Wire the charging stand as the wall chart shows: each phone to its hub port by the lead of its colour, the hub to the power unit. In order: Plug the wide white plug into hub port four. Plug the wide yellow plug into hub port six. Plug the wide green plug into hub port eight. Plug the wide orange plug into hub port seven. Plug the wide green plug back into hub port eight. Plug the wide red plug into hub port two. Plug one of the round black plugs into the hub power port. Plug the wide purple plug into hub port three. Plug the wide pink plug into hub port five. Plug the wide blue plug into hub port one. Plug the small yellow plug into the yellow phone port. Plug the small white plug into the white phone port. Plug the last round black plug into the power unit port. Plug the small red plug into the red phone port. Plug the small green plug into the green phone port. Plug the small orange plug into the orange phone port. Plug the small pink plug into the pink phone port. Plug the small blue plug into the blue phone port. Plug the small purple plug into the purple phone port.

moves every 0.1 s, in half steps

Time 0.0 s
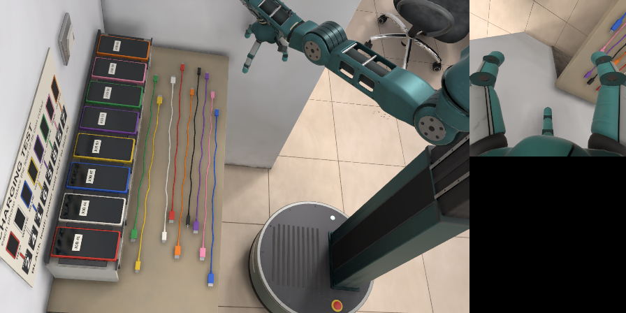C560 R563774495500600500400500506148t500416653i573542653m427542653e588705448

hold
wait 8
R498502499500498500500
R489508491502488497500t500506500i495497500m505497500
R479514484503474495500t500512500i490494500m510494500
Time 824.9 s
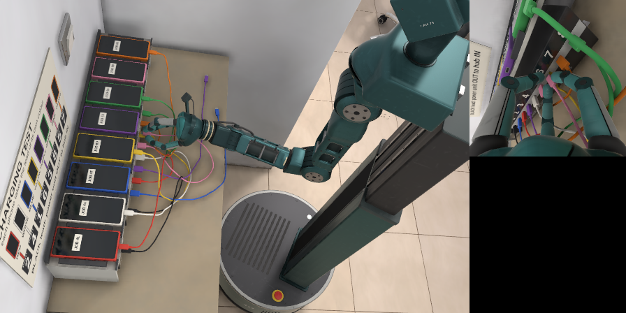C560 R482791422407537502537593499015t500485652i514508653m487508652e606782402

hold
hold
Ri500500499
Rm500500501
hold
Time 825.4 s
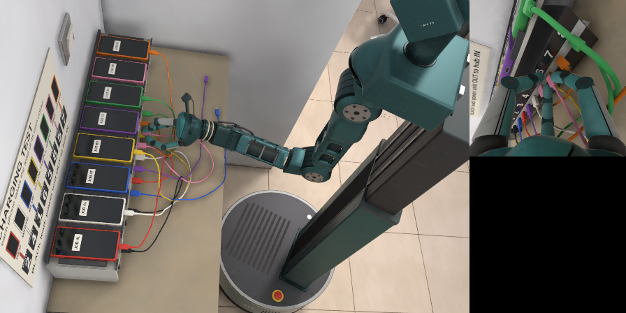C560 R482791422407537502537593499015t500484652i514508652m487508653e606782402

hold
Rt500503500i501500500
Rt500502499i498499499m504498498
R499504502t500506498i493496497m509495496
Rt500509495i487493493m514492492
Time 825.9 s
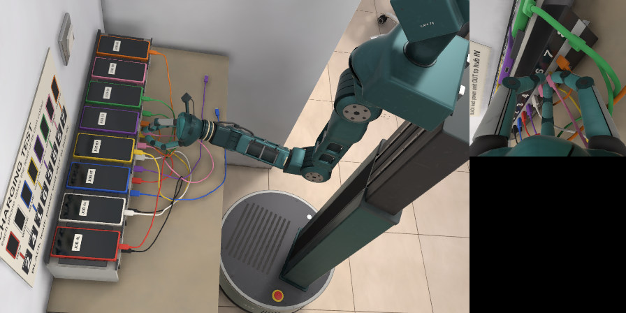C560 R482791422407537502537593499012t500487652i514508652m488507652e606782402

Rt500510495i485491492m516491491
hold
hold
Rm516491491
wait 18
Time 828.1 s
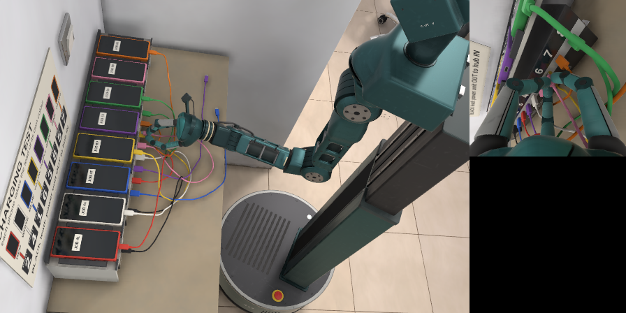C560 R482791422407537502537593499004t500497647i513507652m489507652e606782402

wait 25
R499500502
R502500501
hold
R502498501
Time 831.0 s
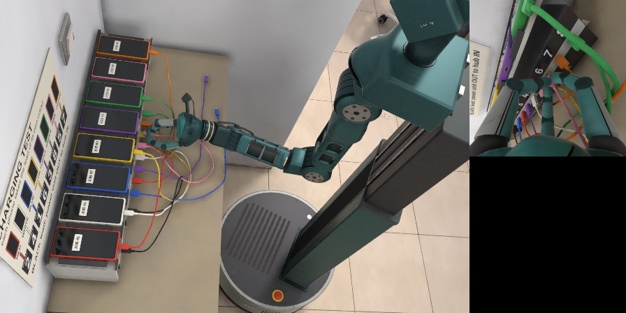C560 R482791422407537502537593499004t500497647i513507652m489507653e606782402

R502496501
R502494501i485491491
R504492500
R509486501
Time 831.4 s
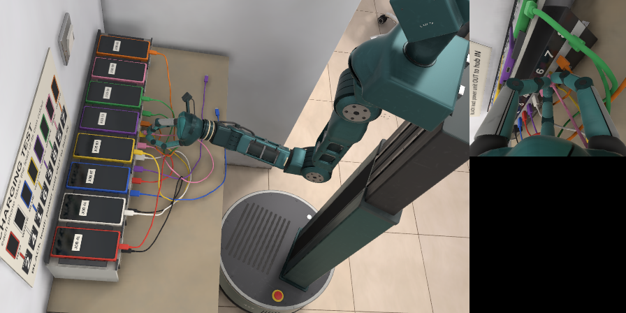C560 R483790422407537503537593499004t500497647i513507652m489507653e606782402

R514482500
R516482498
R510490499
hold
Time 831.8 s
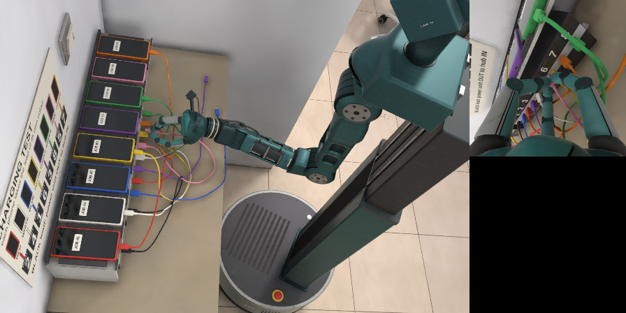C560 R486787422407537503537593499004t500497647i512507652m489506652e609782401

hold
hold
hold
hold
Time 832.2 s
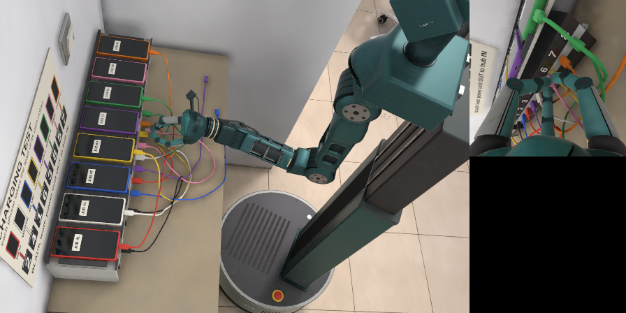C560 R485787422407537503537593499004t500497647i512507652m489506652e609782401

R504490498
R507480497500498500500
R512468496
R516462498
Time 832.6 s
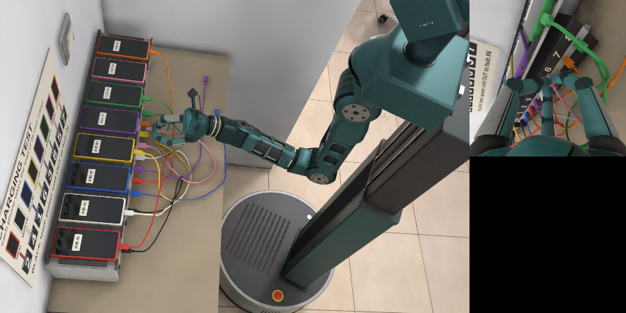C560 R487783422407537502537593499004t500497647i512507652m489506652e610782401

R519456500
R519452507
R518440524504500505500
R517430544506498509500
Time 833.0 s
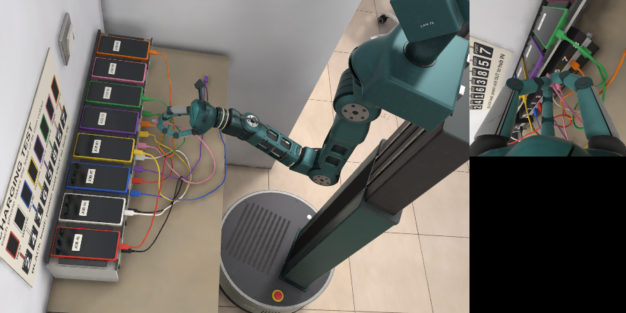C560 R491773424407536502536593500004t500497647i512507652m489506652e612782400

R517436566503496507500
R518454583498494499500
R510480595495496492500
R499504602496498488500
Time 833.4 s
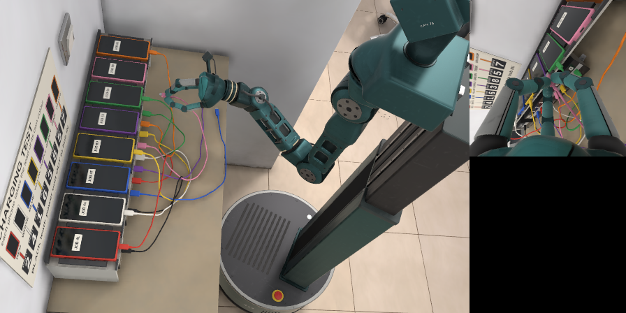C560 R494763441406535499535594501004t500497647i512507652m489506652e603782403

R489518602497498486500
R484524595498498484500
R480528572499500487500
R477528547498500492500
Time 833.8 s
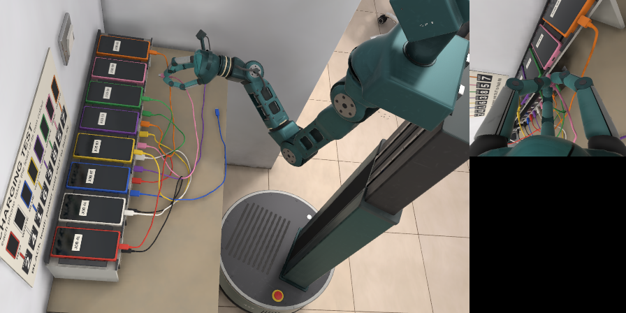C560 R491768460410544497544590500004t500497647i512507652m489506652e592781415

R472528522
R470526507501502498500
R479518499501502498500
hold
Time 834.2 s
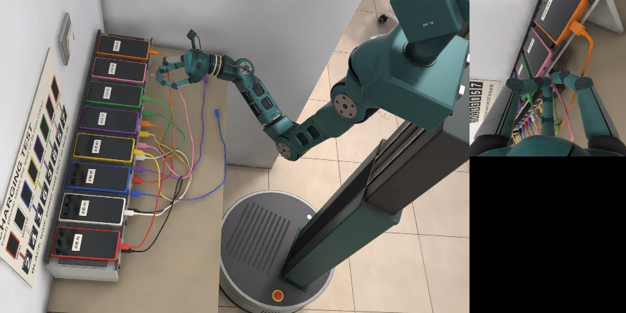C560 R486773463411546497546589500004t500497647i512507652m489506652e589780418

hold
hold
hold
hold
hold
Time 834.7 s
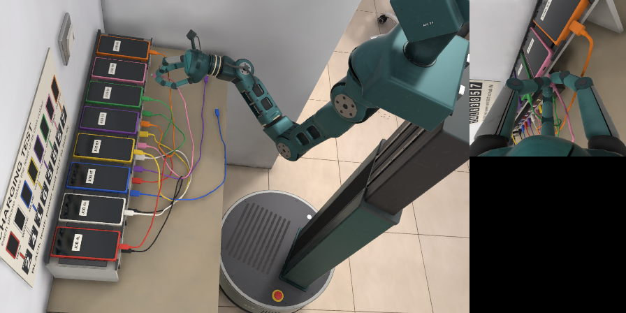C560 R486773463411546497546589500004t500497647i512507652m489506652e589780418

hold
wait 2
R492500502504500498500
R484498502505500496500
R486498500
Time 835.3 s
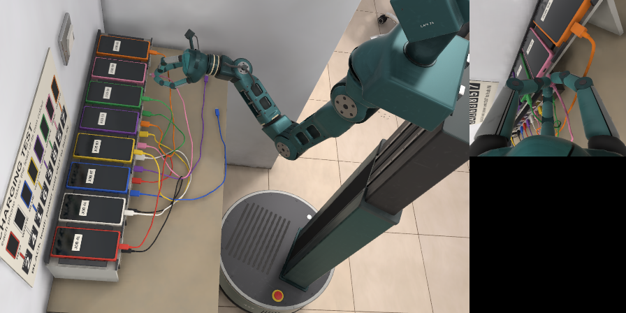C560 R484773463412547498547588501004t500497647i512507652m489506652e587780419

R490500501501500498500
hold
hold
R500500500
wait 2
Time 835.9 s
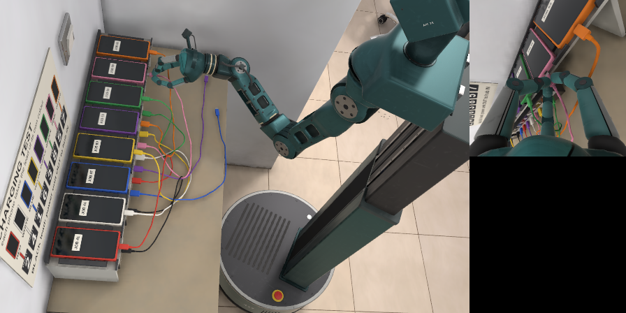C560 R483773463412548498548588502004t500497647i512507652m489506652e587779419

hold
hold
R497500501
R496500500
R494498498
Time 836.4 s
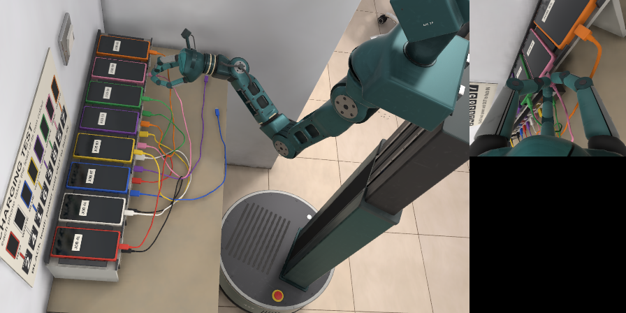C560 R482773463412548498548588502004t500497647i512507652m489506652e586779419

R494500501
R494500501
R494500501
hold
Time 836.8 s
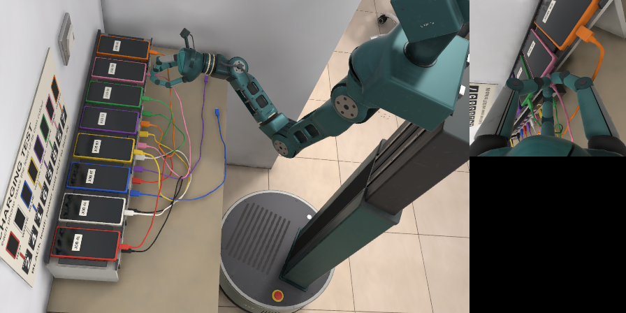C560 R481773463412548498548588502004t500497647i512507652m489506652e586779420

R496500500
R496500500
hold
R496502500
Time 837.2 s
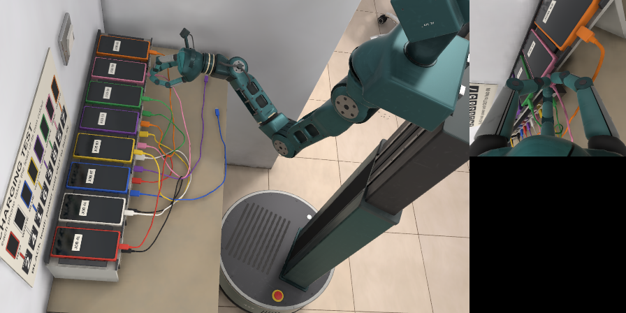C560 R481773463412548498548588502004t500497647i512507652m489506652e586779420

R493502500
Ri485492492
R496500500
hold
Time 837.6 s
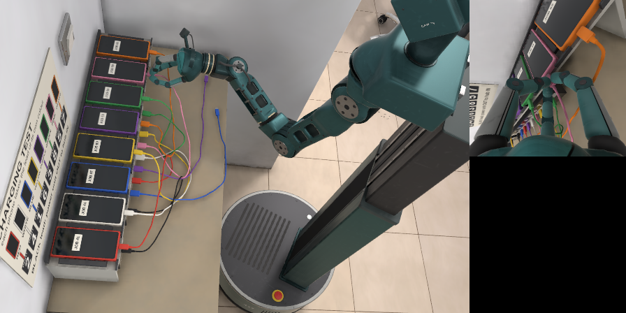C560 R481773463412548498548588502004t500497647i512507652m489506652e585779420

R498504499
hold
R498502499
R500498500
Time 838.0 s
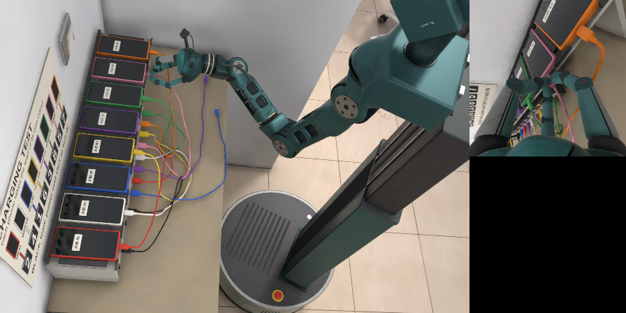C560 R481773463412548498548588502004t500497647i512507652m489506652e586779420

hold
R496498500
hold
hold
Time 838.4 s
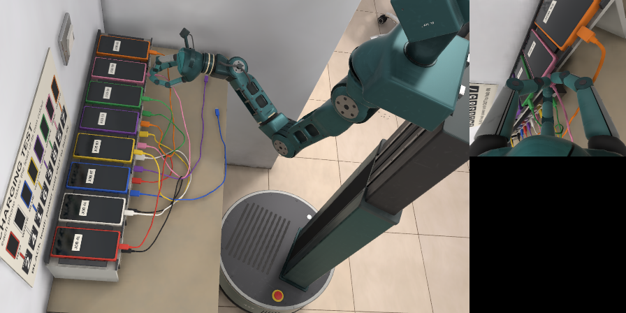C560 R481773463412548498548588502004t500497647i512507652m489506652e585779420

R496500500
R494502501
R494502498
R496502500
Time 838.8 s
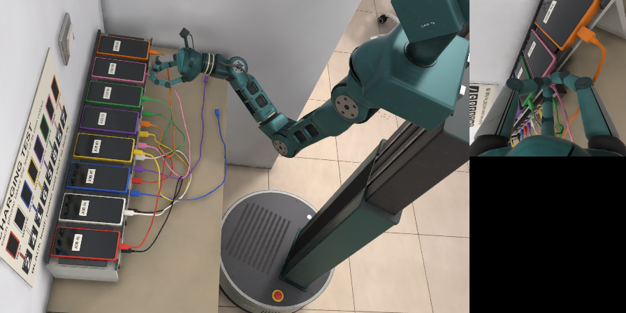C560 R481773463412548498548588502004t500497647i512507652m489506652e585779420

R496502502
R498504503
hold
R500504500
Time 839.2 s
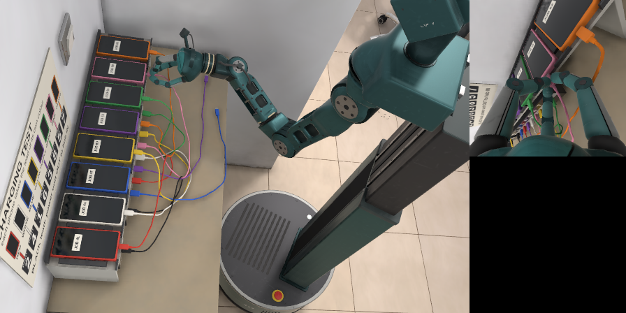C560 R481773463412548498548588502004t500497647i512507652m489506652e585779420

R499504502
hold
R496500502
hold
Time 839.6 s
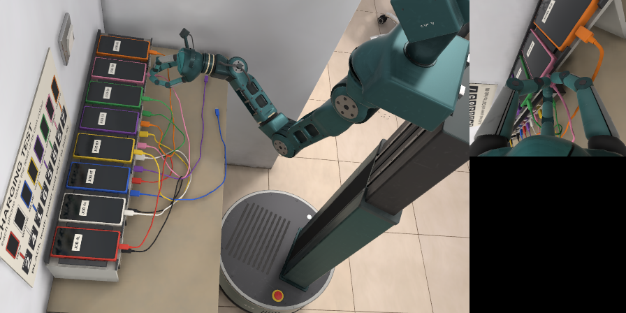C560 R481773463412548498548588502004t500497647i512507652m489506652e585779420

R494498501
hold
R494500501
hold
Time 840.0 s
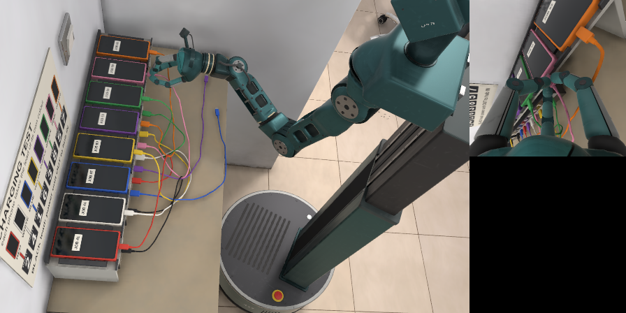C560 R481773463412548498548588502004t500497647i512507652m489506652e585779420

R498504499
hold
hold
R500500496
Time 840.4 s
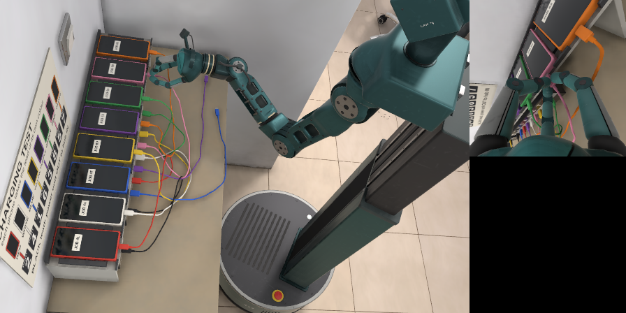C560 R481773463412548498548588502004t500497647i512507652m489506652e586779420

R499498494
R497498498
R496498500
R496500500
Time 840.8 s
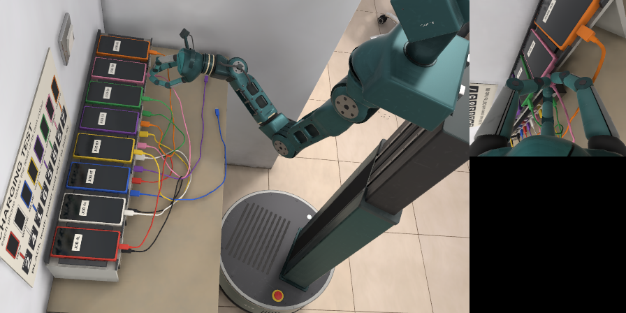C560 R481773463412548498548588502004t500497647i512507652m489506652e586779420

R494502498
hold
hold
R497502498
